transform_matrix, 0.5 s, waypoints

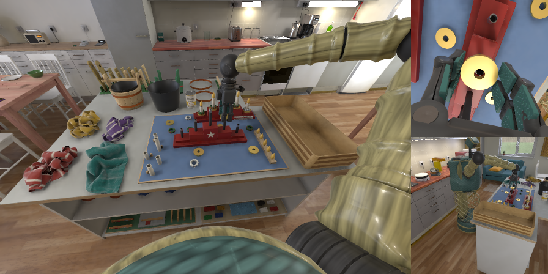R 669 -332 171, 1 0 -100, -97 23 -1, 52. Base. Head -20 43. Camera 128 -29 592, 69 -25 -68, -34 -94 0
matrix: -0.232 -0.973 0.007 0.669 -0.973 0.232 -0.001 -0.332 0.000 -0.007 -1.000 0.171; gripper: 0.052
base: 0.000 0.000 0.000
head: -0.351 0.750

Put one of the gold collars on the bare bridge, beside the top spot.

matrix: -0.234 -0.972 0.005 0.670 -0.972 0.234 0.000 -0.331 -0.002 -0.005 -1.000 0.112; gripper: 0.051
